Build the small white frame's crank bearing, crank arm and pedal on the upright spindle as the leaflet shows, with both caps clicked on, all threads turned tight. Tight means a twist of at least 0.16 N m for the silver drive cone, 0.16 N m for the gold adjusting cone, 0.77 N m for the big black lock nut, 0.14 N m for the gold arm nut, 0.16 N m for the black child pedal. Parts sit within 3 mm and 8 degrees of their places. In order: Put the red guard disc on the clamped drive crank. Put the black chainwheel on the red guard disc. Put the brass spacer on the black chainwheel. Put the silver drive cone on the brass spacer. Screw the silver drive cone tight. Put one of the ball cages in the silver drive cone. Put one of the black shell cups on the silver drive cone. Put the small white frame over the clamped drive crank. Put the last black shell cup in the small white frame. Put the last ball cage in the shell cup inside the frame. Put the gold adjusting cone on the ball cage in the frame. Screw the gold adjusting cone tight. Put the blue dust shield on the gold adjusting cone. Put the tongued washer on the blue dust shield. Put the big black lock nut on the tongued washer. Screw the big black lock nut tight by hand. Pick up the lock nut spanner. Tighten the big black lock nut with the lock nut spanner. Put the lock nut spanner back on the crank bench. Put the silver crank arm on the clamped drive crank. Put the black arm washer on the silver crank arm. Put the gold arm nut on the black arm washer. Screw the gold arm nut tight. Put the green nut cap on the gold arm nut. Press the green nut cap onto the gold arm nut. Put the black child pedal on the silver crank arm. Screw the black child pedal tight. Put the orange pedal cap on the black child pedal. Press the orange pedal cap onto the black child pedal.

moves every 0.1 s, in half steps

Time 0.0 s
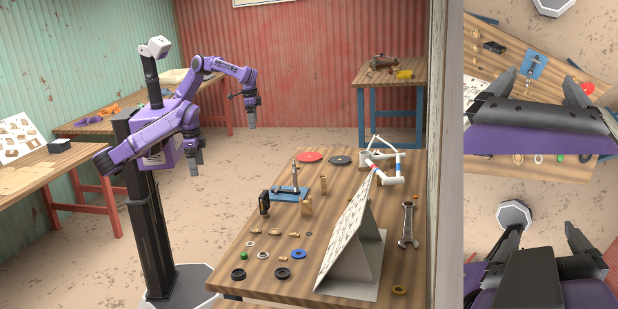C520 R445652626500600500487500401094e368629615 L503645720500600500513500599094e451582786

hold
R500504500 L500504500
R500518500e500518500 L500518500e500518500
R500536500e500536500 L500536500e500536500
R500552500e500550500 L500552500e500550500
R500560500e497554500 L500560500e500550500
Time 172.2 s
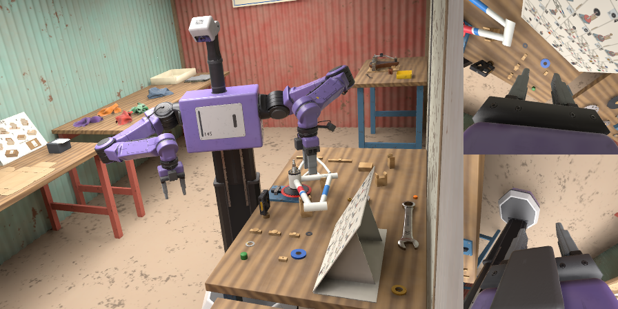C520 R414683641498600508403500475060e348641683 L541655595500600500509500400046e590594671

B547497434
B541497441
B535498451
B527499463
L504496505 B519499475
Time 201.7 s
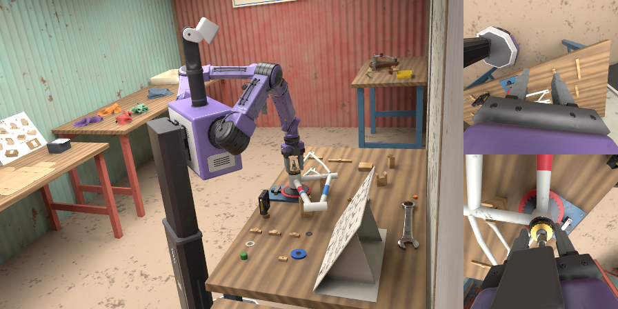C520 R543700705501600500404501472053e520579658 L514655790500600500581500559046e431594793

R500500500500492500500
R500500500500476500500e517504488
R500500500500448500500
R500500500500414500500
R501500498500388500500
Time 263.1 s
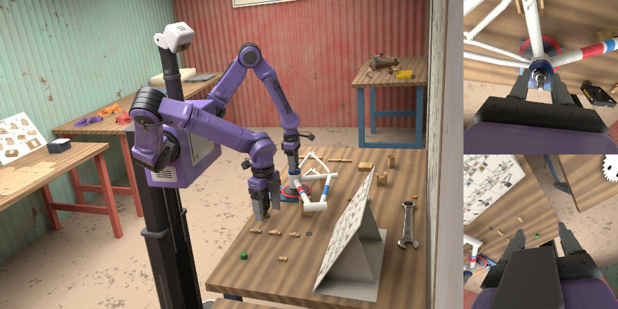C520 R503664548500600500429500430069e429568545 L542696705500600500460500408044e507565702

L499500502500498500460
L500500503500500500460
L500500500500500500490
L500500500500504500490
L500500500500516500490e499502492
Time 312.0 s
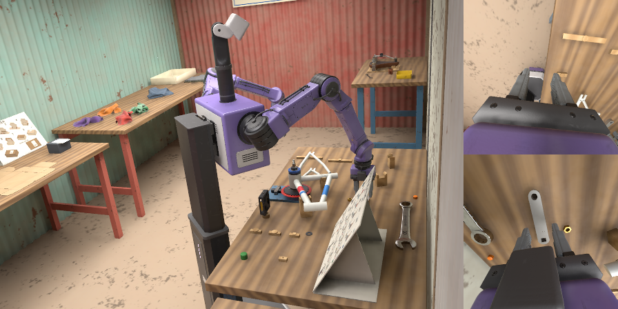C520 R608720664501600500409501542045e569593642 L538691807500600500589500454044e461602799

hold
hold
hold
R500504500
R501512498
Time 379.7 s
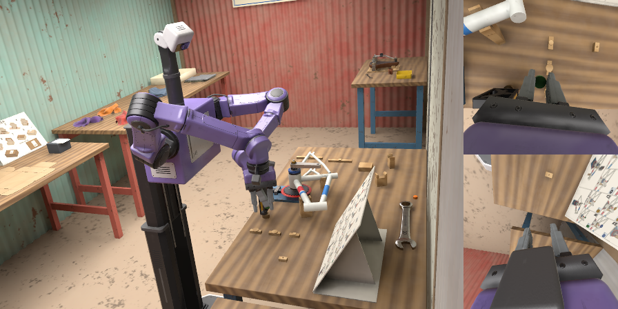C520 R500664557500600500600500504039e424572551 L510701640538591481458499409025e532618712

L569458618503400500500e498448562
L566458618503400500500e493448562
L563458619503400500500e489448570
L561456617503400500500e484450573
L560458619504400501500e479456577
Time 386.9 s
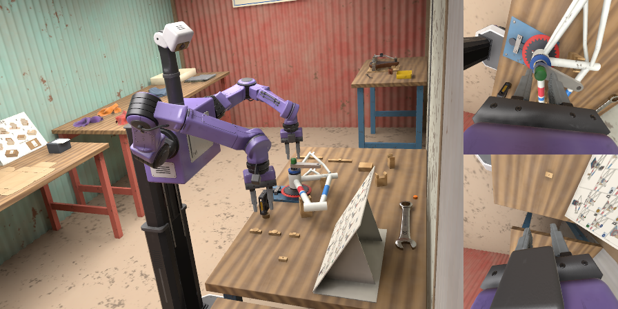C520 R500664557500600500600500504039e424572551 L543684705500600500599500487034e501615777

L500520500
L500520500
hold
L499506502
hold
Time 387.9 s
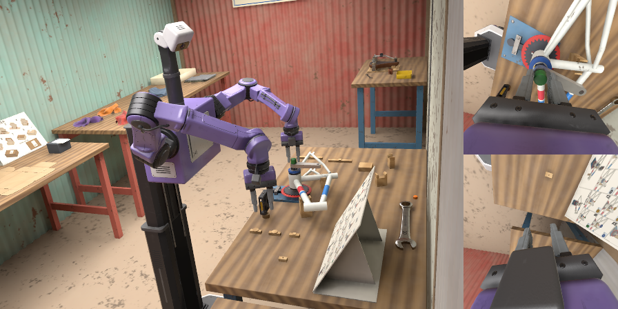C520 R500664557500600500600500504039e424572551 L543688705500600500599500487031e502615776

L500500500500500500497
hold
L500500500500500500497
hold
L500500500
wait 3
L500496500
hold
hold
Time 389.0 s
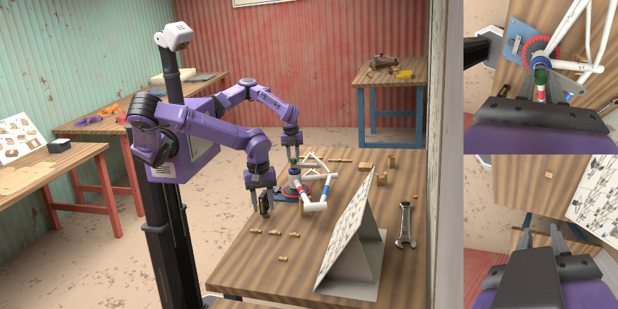C520 R500664557500600500600500504039e424572551 L543688705500600500599500487026e502615776

hold
L500496500500500500509
hold
hold
hold
L500492500
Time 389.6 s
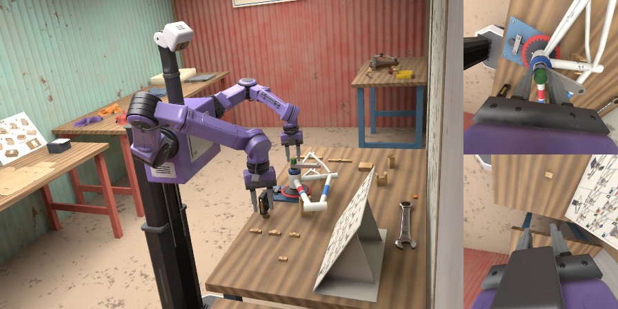C520 R500664557500600500600500504039e424572551 L543687705500600500599500487035e502615776

L500478500
L495464496500510500504
L489460489500526500500
L480470480500550500500
L470492470500574500500e512496491
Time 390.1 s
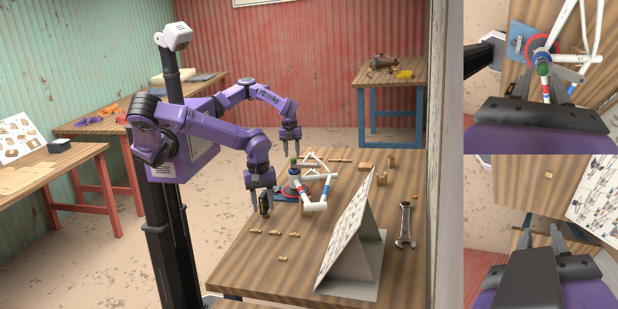C520 R500664557500600500600500504039e424572551 L541681704500600500596500472039e501614777

L464506462500590500500e516498489
L462514458500596500500
L463514459500596500500
L462514461500598500500
L460514460499598502500
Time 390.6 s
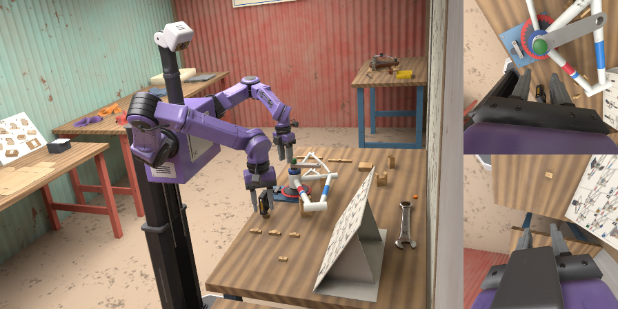C520 R500664557500600500600500504039e424572551 L532683695500600501550501414039e506612772

L460514460499598502500
L460514460499598502500
L462514461498598499500
L462514461498598499500e528498466
L462514461500598500500e530502467
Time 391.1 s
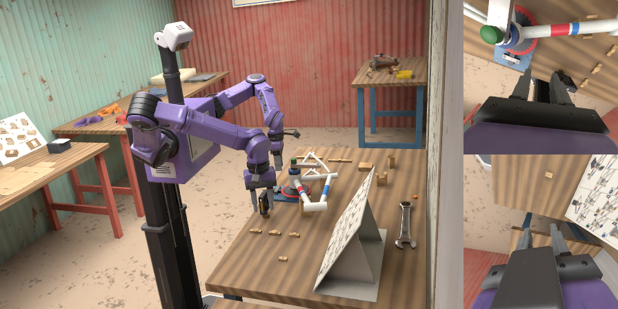C520 R500664557500600500600500504039e424572551 L524686686500600500481500402039e513610766

L460514460499596502500
L462514458499596502500
L462514458499598502500
L462514461499598502500
L462514461498598499500e528508453
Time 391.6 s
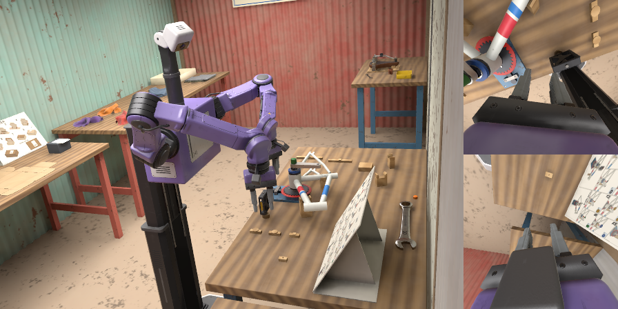C520 R500664557500600500600500504039e424572552 L515689676500600500417500444039e521610755

L460512460497596500500e527514455
L462512461497596500500e525514451
L464512462499592502500e524512453
L469512469500580500500e520512457
L475508476500558500500
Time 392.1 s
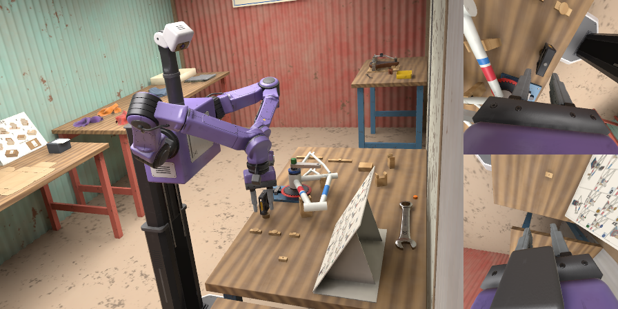C520 R500664557500600500600500504039e424572552 L507693667500600500402500518039e527612744

L485504486500536500500
L495502494
hold
hold
hold
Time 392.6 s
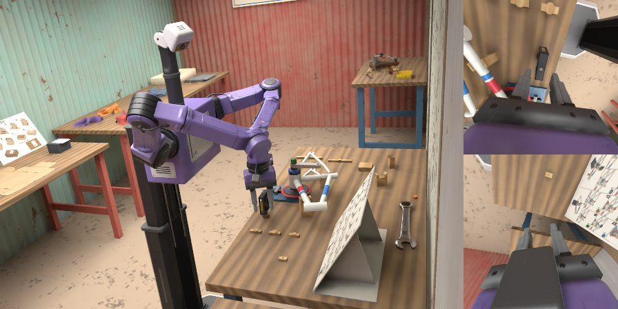C520 R500664557500600500600500504039e424572552 L504693665500600500408500539039e528613741

L500506500
L497512500
L497526500
L500536500
L500544500
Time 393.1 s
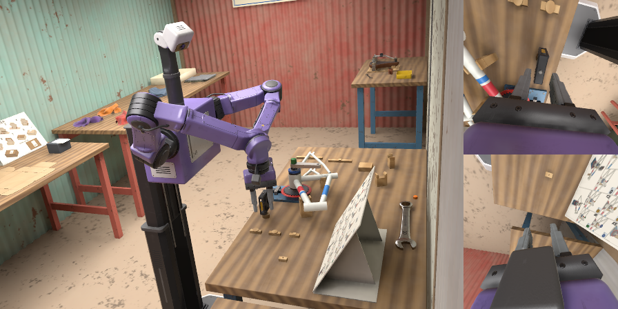C520 R500664557500600500600500504039e424572552 L504699665500600500408500538039e528615740

L500544500
L498544499498500499500e504530495
L498542499
L498534499
L500522500
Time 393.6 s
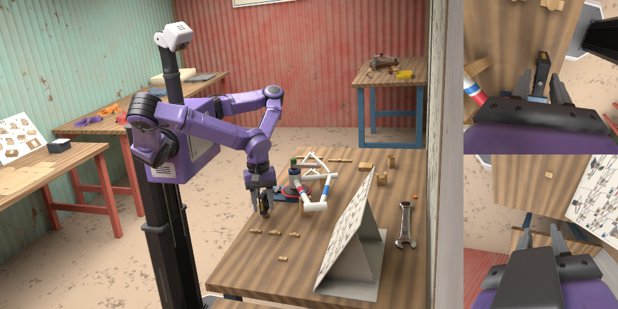C520 R500664557500600500600500504039e424572552 L504708665500600500408500538039e529621738

L500510500
L500504500
hold
hold
L500500500500500500461
hold
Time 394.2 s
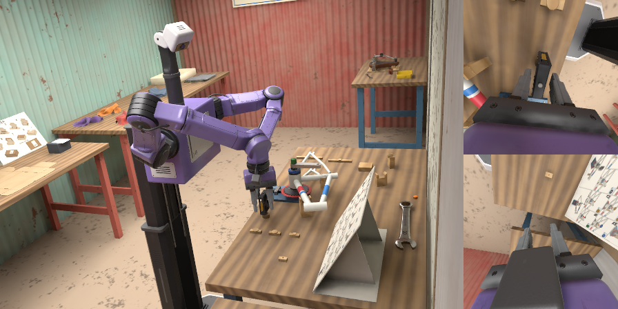C520 R500664557500600500600500504039e424572552 L504709665500600500408500538031e529622738

hold
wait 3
L500492500
L500480500
L500462500
L502448501500496500500
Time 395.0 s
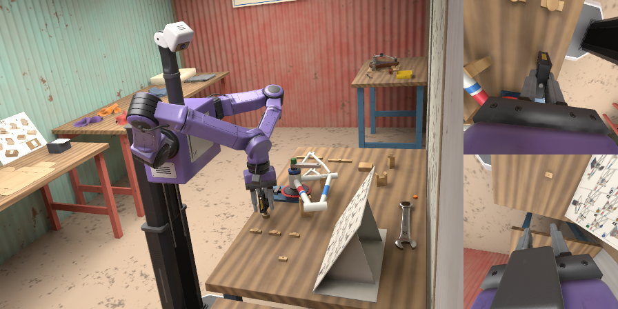C520 R500664557500600500600500504039e424572552 L504706665500600500408500538021e529619739

L515442507500478500500e491470526
L534446511500456500500e486474537
L554454518500430500500
L567460524500414500500
L572462527500404500500
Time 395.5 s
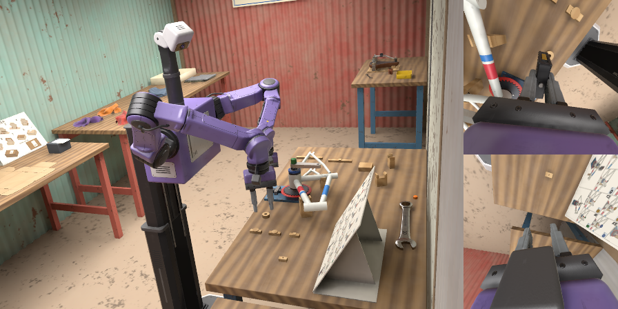C520 R500664557500600500600500504039e424572551 L512694668500600499400500500021e526613747

L575462527500402500500e477480543
L573462526500402500500e479482534
L575462527502402501500e481484528
L575462527503402500500
L575462527503402500500
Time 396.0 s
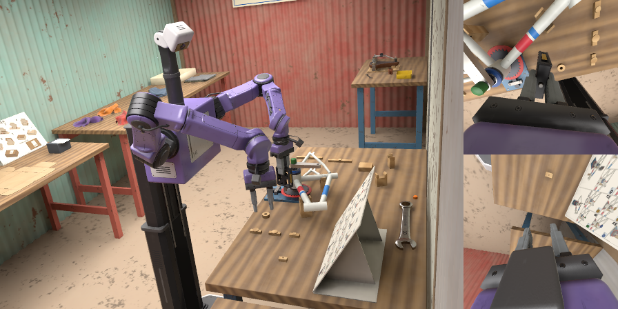C520 R500664557500600500600500504039e424572551 L530686674500600500430499428021e521608755

L573462526501404498500
L572464527500404500500
L572462527501402498500e491486508
L573462526501402498500
L573462526501402498500
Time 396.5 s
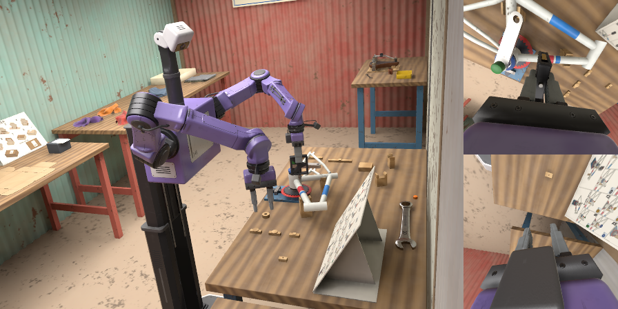C520 R500664557500600500600500504039e424572551 L547677680500600500502500400021e518604757

L573462526500402500500
L573462526500402500500
L573462526500404500500e500480490
L571464526501406498500
L565466524501412498500
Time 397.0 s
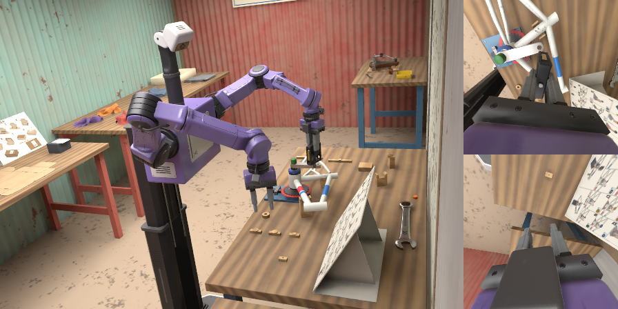C520 R500664557500600500600500504039e424572551 L564668686500600500572500431021e518598755

L551472519501430498500
L536480512500452500500
L518490506500476500500
hold
hold
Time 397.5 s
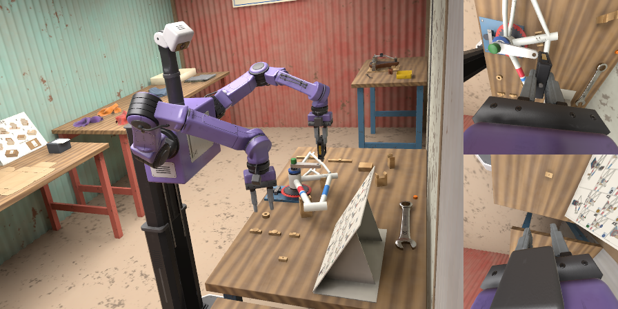C520 R500664557500600500600500504039e424572551 L572665689500600500592500461021e518595752

hold
L487508513500500500500
L478516526
L474520531
L479518524
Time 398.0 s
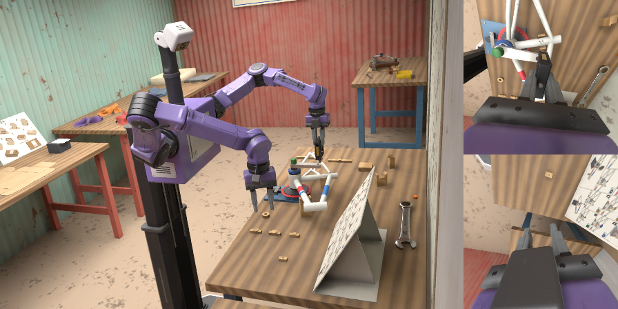C520 R500664557500600500600500504039e424572551 L569667693500600500592500461021e516597756

L490514513
L496510505
L500508500
L498508499
L498508499
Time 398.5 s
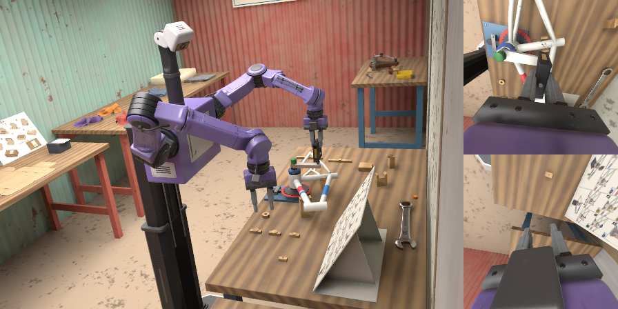C520 R500664557500600500600500504039e424572551 L568670694500600500592500461021e516598758

L499508502e502512504
Le502512504
hold
hold
hold
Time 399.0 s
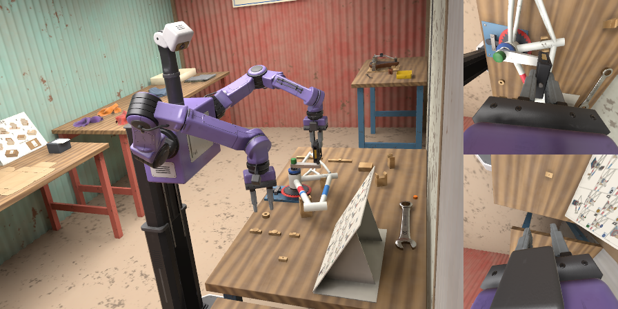C520 R500664557500600500600500504039e424572551 L568670694500600500592500461021e516599758

L500504500500514500500
L500504500500534500500
L499504502500566500500
L499504502500592500500
L499504502500612500500
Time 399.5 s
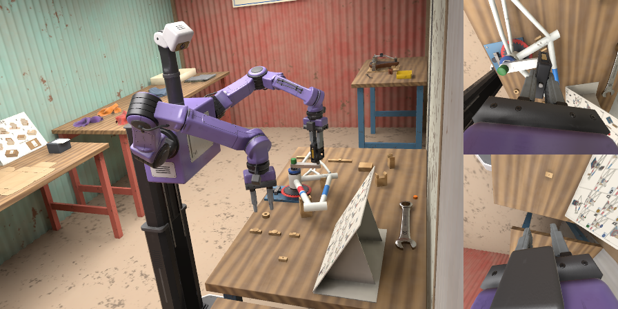C520 R500664557500600500600500504039e424572551 L568670694500600500566500425021e516601759

L499504502500620500500
L499504502500624500500e501526508
L499504502500626500500
L499504502500626500500
L499504502500624500500
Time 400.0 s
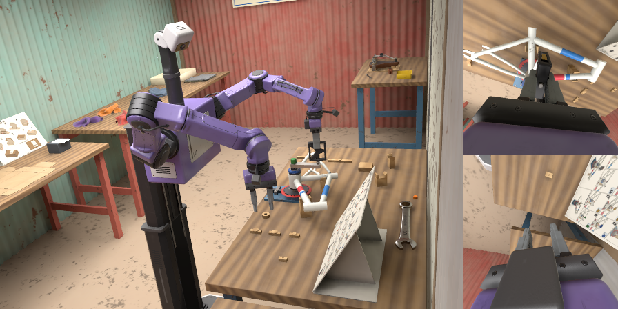C520 R500664557500600500600500504039e424572552 L568670694500600500474500403021e516605760

L500504500499622502500
L500504500499614502500
L500504500500590500500
L500504500500562500500e500512503
L500504500500534500500
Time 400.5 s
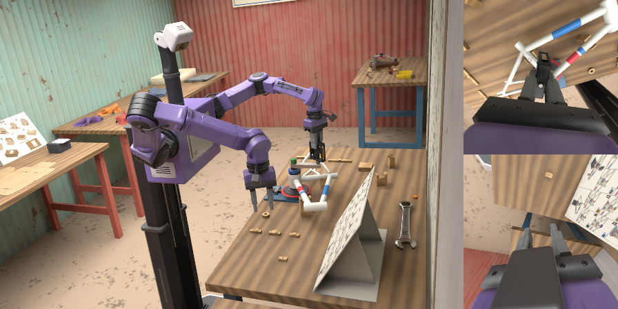C520 R500664557500600500600500504039e424572552 L568671694500600500417500445021e516607761

hold
hold
hold
L500504500500500500540
L500504500500500500540
L499504502500500500540
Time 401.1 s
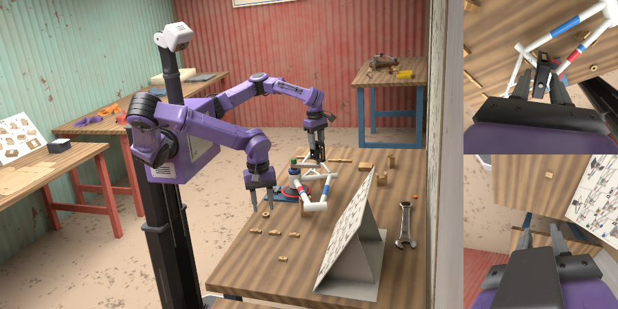C520 R500664557500600500600500504039e424572552 L568671695500600500415500448054e517608761

L500500500500502500533
hold
hold
L500500500500490500500
L500500500500476500500
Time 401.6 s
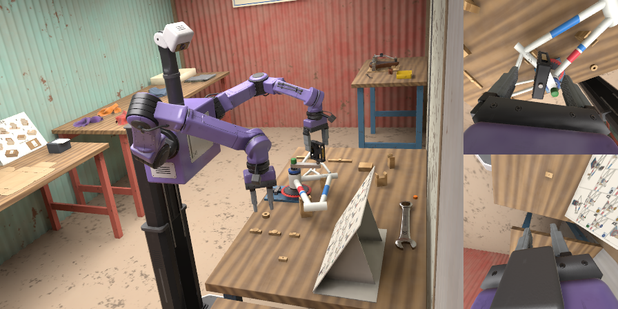C520 R500664557500600500600500504039e424572552 L568671695500600500415500447087e517608761

L500500500500448500500
L500500500500414500500
L500500500500388500500e498488499
L500500500500374500500
L499500502500368500500
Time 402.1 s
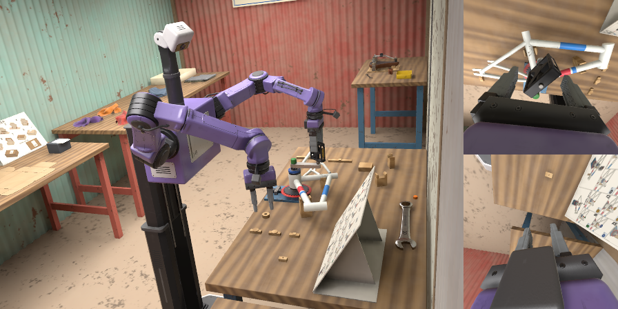C520 R500664557500600500600500504039e424572552 L568671695500600500468500405087e516606760

L500498500500366500500e498482496
L498498499500366500500
L498500499500366500500
L500500500500366500500e499482494
L500498500500366500500
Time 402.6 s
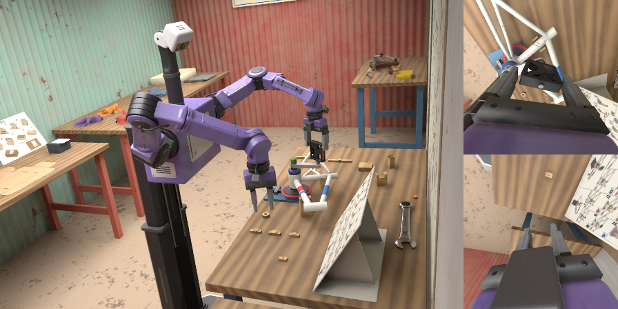C520 R500664557500600500600500504039e424572551 L568671694500600500569500427087e516601759

L500498500500366500500
L499500502500366500500e497476490
L499500502500366500500
L500498500500366500500
L500498500500366500500e497470485
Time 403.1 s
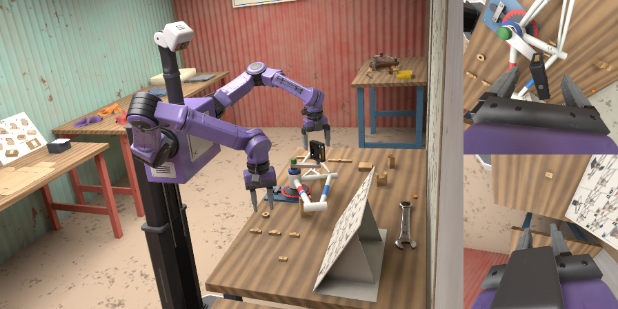C520 R500664557500600500600500504039e424572551 L568671695500600500599500516087e515595757

L498498499500366500500
L498500499500366500500
L500500500499366502500e494464478
L500500500499366502500
L499498502500366500500e492464474
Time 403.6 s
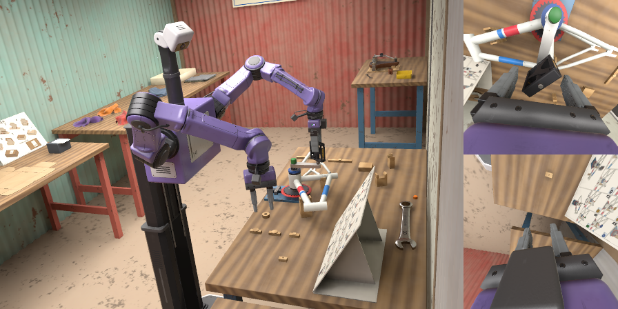C520 R500664557500600500600500504039e424572551 L568671694500600500532500595087e514587752

L500498500500366500500
L500498500500366500500e491460466
L500498500500366500500
L500498500500366500500e488456456
L500500500500366500500
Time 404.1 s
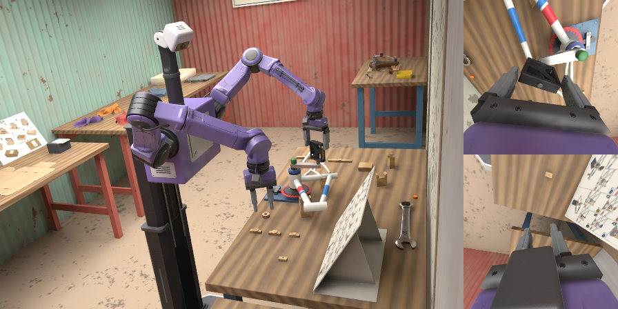C520 R500664557500600500600500504039e424572552 L568671695500600500424500565087e511576743

L498500499500366500500e487460447
L500498500500368500500
L497500500500372500500e482460428
L499500502500390500500e478460410
L500498500500420500500e480468411
